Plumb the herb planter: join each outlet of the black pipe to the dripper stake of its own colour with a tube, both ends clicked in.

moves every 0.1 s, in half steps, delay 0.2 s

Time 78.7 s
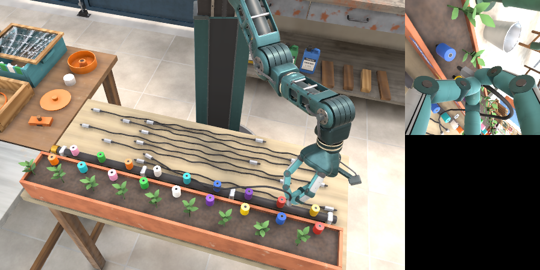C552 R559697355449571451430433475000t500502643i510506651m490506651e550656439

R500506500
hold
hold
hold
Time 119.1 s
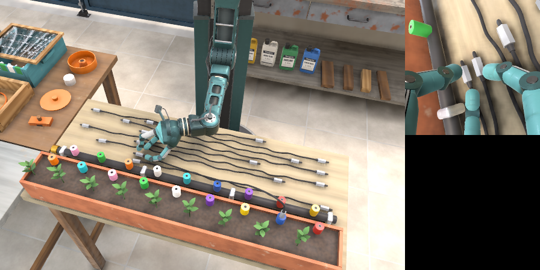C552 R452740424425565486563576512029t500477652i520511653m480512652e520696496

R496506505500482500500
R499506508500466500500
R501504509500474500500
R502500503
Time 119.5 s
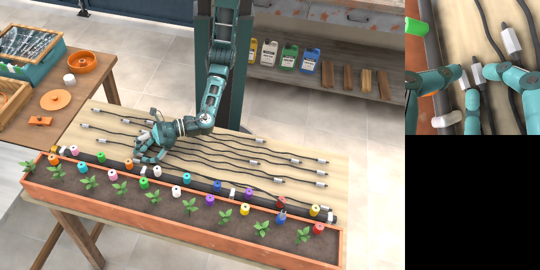C552 R450743424427565480562576518029t500477652i520511653m480512652e519696497

hold
hold
Ri501501500
hold
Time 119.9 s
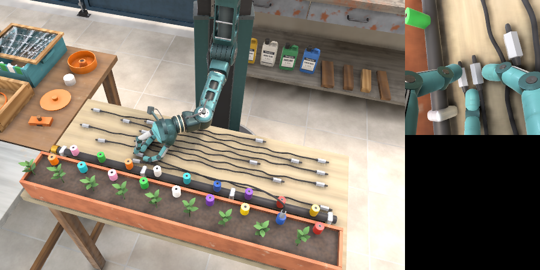C552 R450743424428565474561576523029t500477652i519511652m480512652e521697503

R500502500500506500500
R498502497500516500500
R496504495499524498500
R498504494499528498500
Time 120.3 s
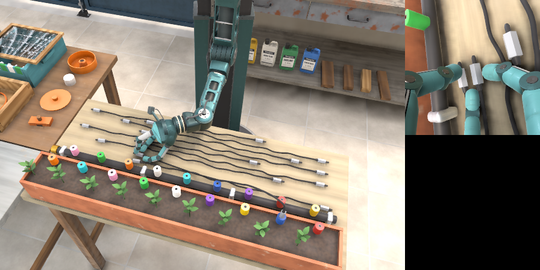C552 R450743424427565476561576521029t500477652i519511652m480512652e520697502

R499504496500524500500
hold
hold
R500506500499500498500t500508497i489494495m511494495
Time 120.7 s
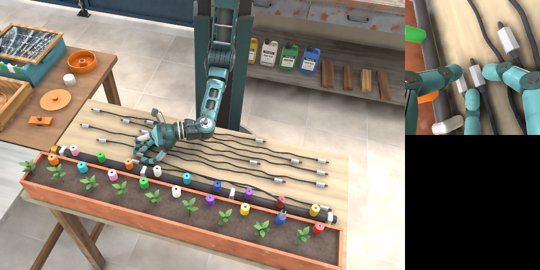C552 R449743424424564489564577510029t500477652i520511652m480511652e518695492

Rt500520491i476486486m524486486
Rt500532480i463478469m537479469
R499504498t500524485i470482475m530483475
Rt500512493i469482474m531482474
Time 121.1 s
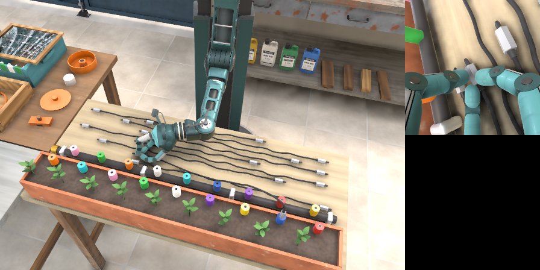C552 R449744424425565489564576509006t500492646i511506648m489506648e518695492

Ri468481472m532481472
Rt500511494i466481470m534481470
Rt500512492i465480467m535480467
Rt500513491i464479466m536479466
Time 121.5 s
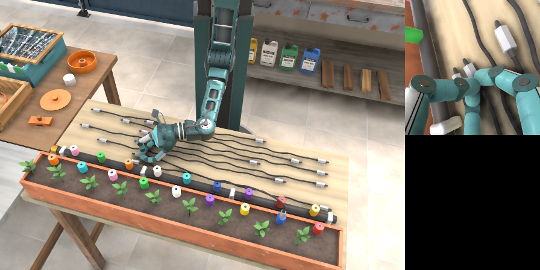C552 R449744424425565489564576509000t500501642i510506649m490506649e518695492

Rt500514490i463479464m537479464
Rt500515489i462478462m538478462
R499504498t500516487i462478460m538478460
Rt500517487i461477459m539477459
Rt500517486i460477458m540477458
R499488498t500518485i460477456m540477456
R497462500t500519485i459476455m541477455
R503432498496502498500t500519484i459476453m541476453
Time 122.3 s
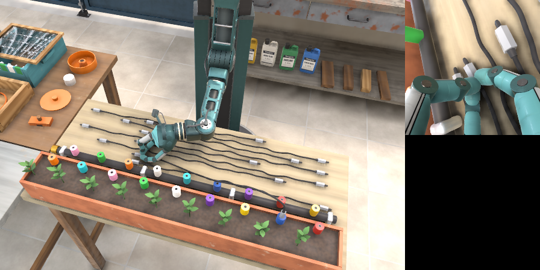C552 R449744424425565489564576509000t500502643i510506651m490506651e518695491

R515412497486504491500
R530408490471508481500t500520483i458476451m542476451
R546420482458514469500t500521482i457475449m543475449
R557438473450516462500
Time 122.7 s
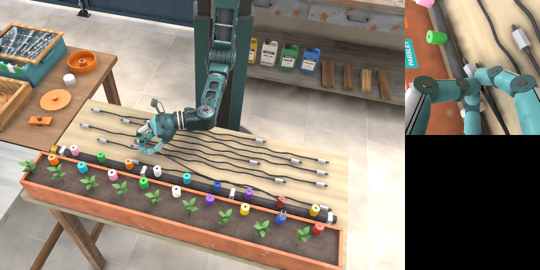C552 R451728423428568485568573502000t500502643i510506651m490506651e519696495

R562452470450516455500
R565460467452514451500t500522481i457475447m543475447
R570464467455512449500
R573470464457510445500
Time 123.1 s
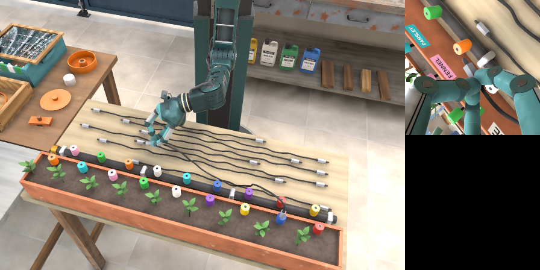C552 R464716417447577465585545471000t500502643i510506651m490506651e520696495

R578472461462508441500
R583478457468504439500
R585482453471502437500
R587492449476502433500
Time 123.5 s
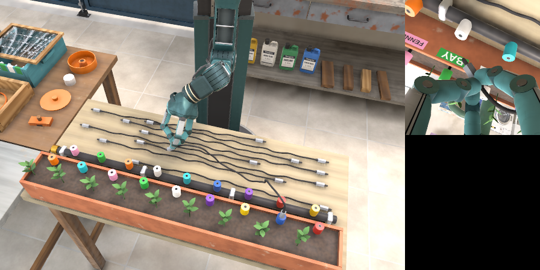C552 R482709408477579443590496458000t500502642i510506651m490506651e520695491

R587502447485502432500
R582520450495502435500
R570538457499502441500
R548552468503504456500
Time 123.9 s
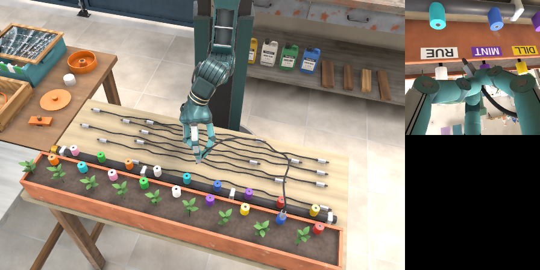C552 R502708396512571431576448460000t500502642i510506651m490506651e518694484

R526558481504504472500
R511546492502502486500
R504524499
hold
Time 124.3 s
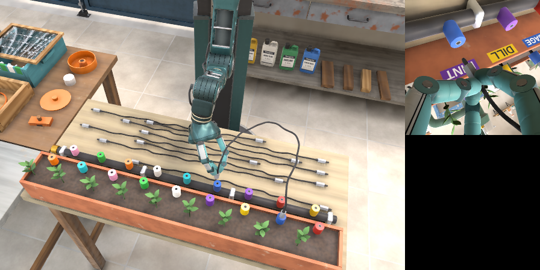C552 R511719390530566431557430458000t500502642i510506651m490506651e517693482

R498502501
hold
hold
hold
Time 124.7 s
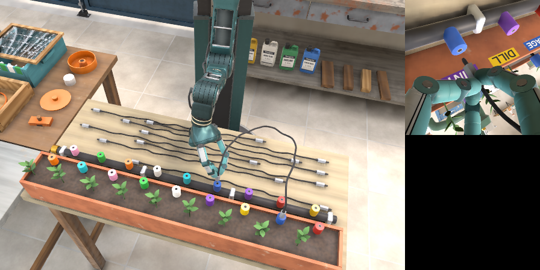C552 R512720390531565431556429458000t500502642i510506651m490506651e517693482

hold
hold
R500508500501500494500
R500516500500500490500
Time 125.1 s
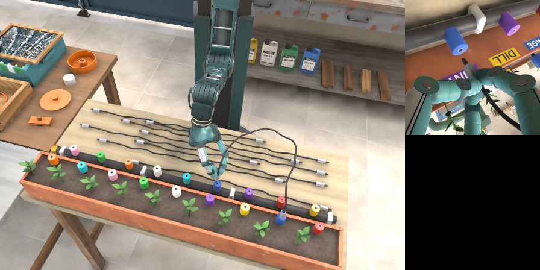C552 R511720390531566431556429458000t500502642i510506651m490506651e517693482

R500516500499500491500
R501514502
R500514503
R500512500
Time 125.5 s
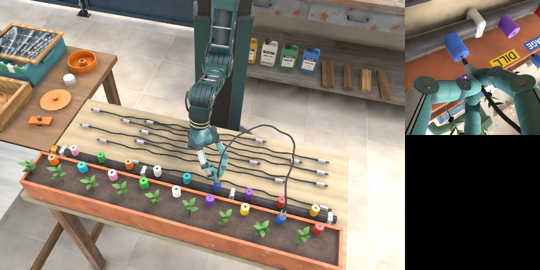C552 R512723390534564431553426458000t500502642i510506651m490506651e516693483

R498512501
R500516503
R500520503
R500522503
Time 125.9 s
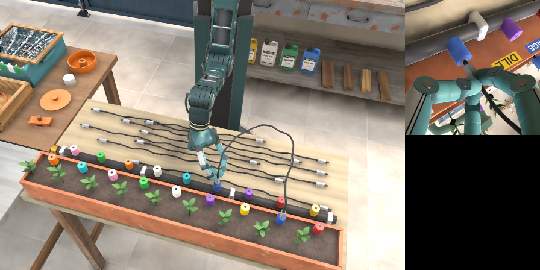C552 R512725390534563430553425459001t500502642i510506651m490506651e516694484

R498526504
R498528504
R500528503
hold
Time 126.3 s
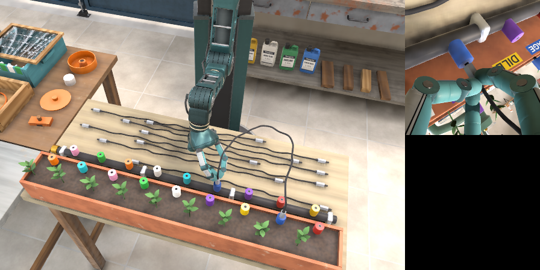C552 R512726390535562429552425460002t500503642i510506651m490506651e516694485

R500518503
hold
hold
R500508503503500500500t500519483i457475449m543475449
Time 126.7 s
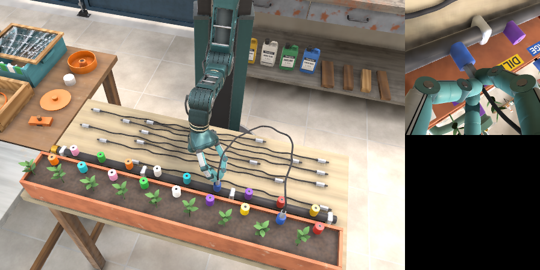C552 R512727390535562429552425460002t500504642i510506651m490506651e516694485

R500500500t500512491i463479464m536479464
R500498503501500502500t500491504i487492490m513492490
R494494509t500476510i507504501m493504501
R481486536500500500500t500475510i510506502m490506502
R468476565501500502500i511507502m489506502
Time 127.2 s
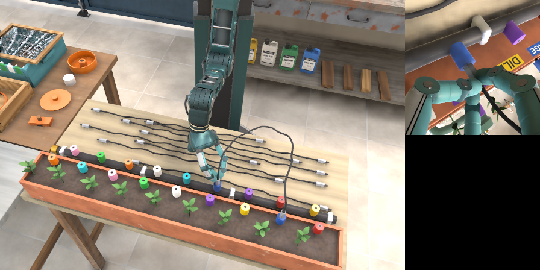C552 R512727390535562430552425460001t500502643i510506651m490506651e517694486

R454470583500498517500i506504501m494504501
R443472586500494534500i502501500m498501500
R442482570505488551500
R445494547510486565500
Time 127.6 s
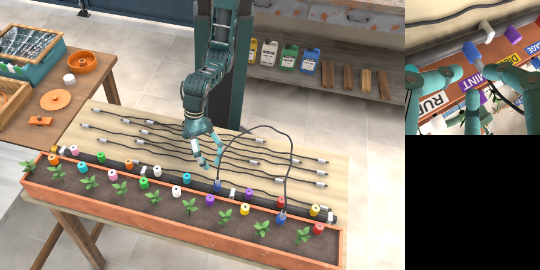C552 R505722402532564430557428460030t500477653i520512652m480512652e517696494

R448502530512484571500
R450506524516482570500
R455506520519480568500
R458504521523478565500i499500500
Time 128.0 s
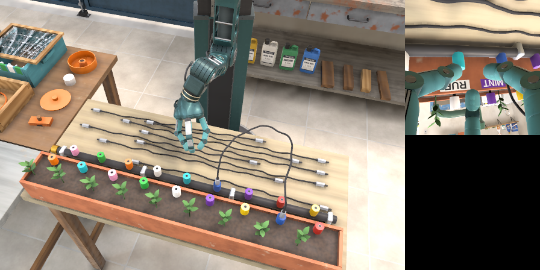C552 R493721414507577437585462463030t500477653i521512652m480512652e521697502

R461504518524478564500
R463504517527480564500
R465504516530478562500
R465506516533478560500
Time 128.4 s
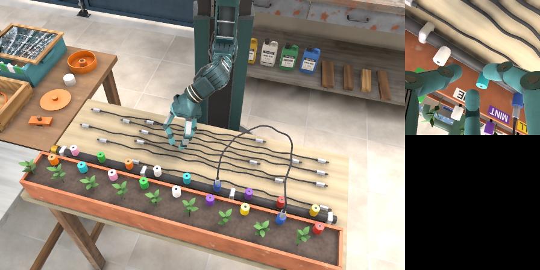C552 R482722419477583450596513477030t500477653i520512652m480512652e522697506

R465510516535480559500
R462514513534480557500
R455522506532482551500
R449532498528486542500
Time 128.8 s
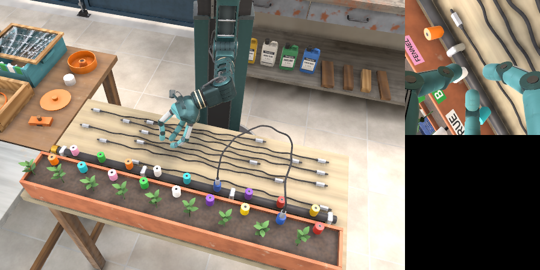C552 R474723424447577465582557501030t500477653i520511652m480512652e522697510

R450538489518494524500
R457538485506498508500
R475524489
hold
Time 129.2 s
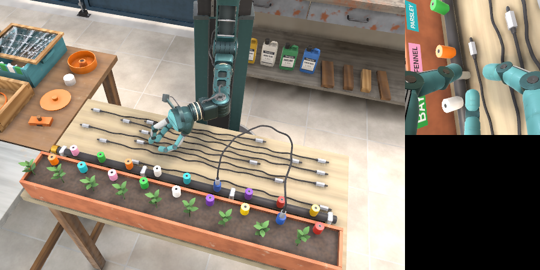C552 R463729424429565473561576523030t500477653i520511652m480512652e522697508

hold
hold
hold
R498500501
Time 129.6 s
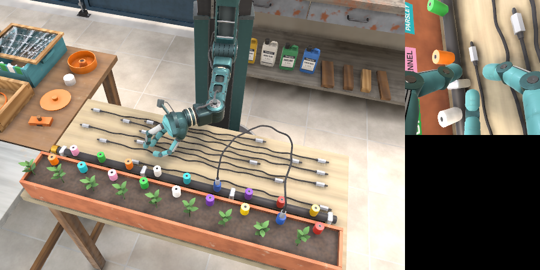C552 R460732422429565473561576523030t500477653i520511652m480512652e522697506

R486502495502496499500
R463506483504488492500
R447510474506482488500
R443510472507480485500
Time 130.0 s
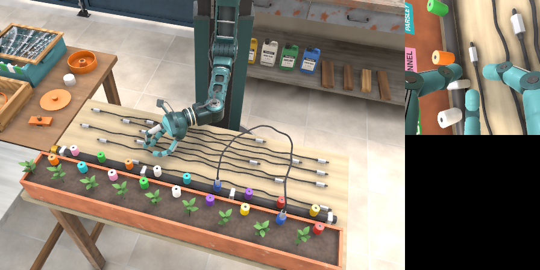C552 R459732422429565472561576524030t500477653i520511652m480512652e522697506

R456516477505484489500
R480530490
R497540500
R501534502500500500500
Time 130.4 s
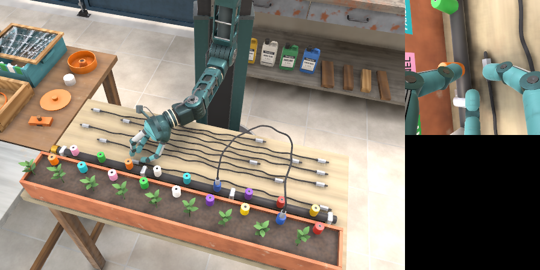C552 R448735417440573467564569535030t500477653i520511652m480512652e520697502

R500524500
R500514500
R501506504
R503502510
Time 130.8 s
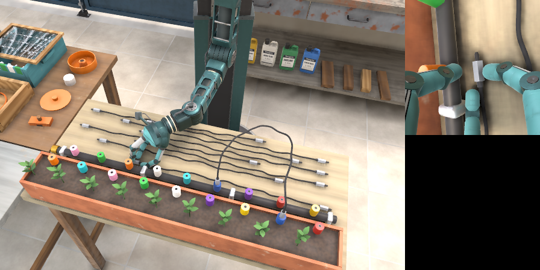C552 R447742417440573467563568536030t500477653i520511652m480512652e519696500

R504498512
R503490508m500500501
R501472502
R501452502
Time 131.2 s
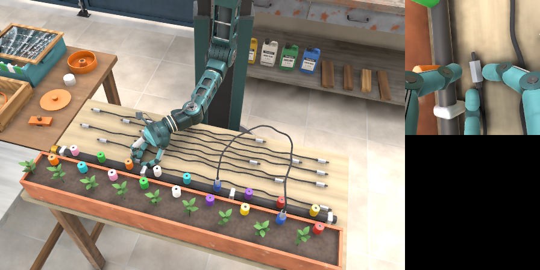C552 R448743418440573467564568536029t500477653i519511652m480512652e520697502

R511444505498508501500
R525450511498518504500
R538468515497524507500
R541488515495526511500
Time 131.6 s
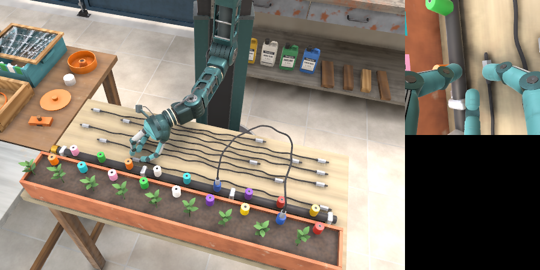C552 R449734419439573468564569534029t500477653i520511652m480512653e521697504

R537504510495522511500
R531514502497516510500
R522514499497510507500
hold
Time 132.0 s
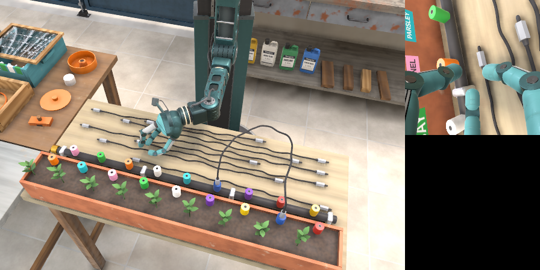C552 R457730422430567477564574521029t500477653i520511652m480512653e521697503

R502502499501502502500
hold
hold
R470526490
